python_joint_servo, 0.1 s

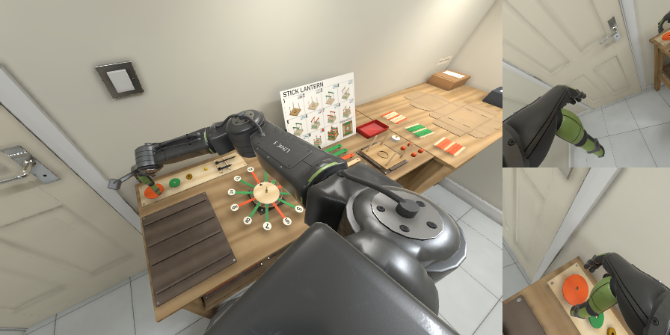R joints 80 14 -104 64 54 -45 58, 642 -38 49, 2 0 -100, 98 20 2, 80, tips 15 -1 125, 24 94 125, 6 94 125, -10 40 66, -22 39 59. L joints -24 73 69 114 86 -100 8, 325 494 344, 0 0 -100, -100 0 0, 96, tips 15 12 123, 21 -106 124, 4 -106 125, -13 -107 122, -28 -104 102. Torso joints 446. Base. Head -41 48. Camera 82 -49 607, 50 -44 -74, -66 -75 0
right.servo_j([1.391, 0.251, -1.808, 1.110, 0.950, -0.781, 1.008])
right.gripper.move(0.080)
right.move_thumb(0.015, -0.001, 0.125)
right.move_index(0.024, 0.094, 0.125)
right.move_middle(0.006, 0.094, 0.125)
right.move_ring(-0.010, 0.040, 0.066)
right.move_little(-0.022, 0.039, 0.059)
left.servo_j([-0.422, 1.279, 1.211, 1.987, 1.493, -1.741, 0.143])
left.gripper.move(0.096)
left.move_thumb(0.015, 0.012, 0.123)
left.move_index(0.021, -0.106, 0.124)
left.move_middle(0.004, -0.106, 0.125)
left.move_ring(-0.013, -0.107, 0.122)
left.move_little(-0.028, -0.104, 0.102)
torso.move(0.446)
base.move(0.000, 0.000, 0.000)
head.move(-0.717, 0.837)

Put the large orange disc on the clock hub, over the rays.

right.servo_j([1.379, 0.246, -1.809, 1.097, 0.943, -0.772, 1.007])
right.move_index(0.024, 0.095, 0.126)
right.move_little(-0.021, 0.039, 0.060)
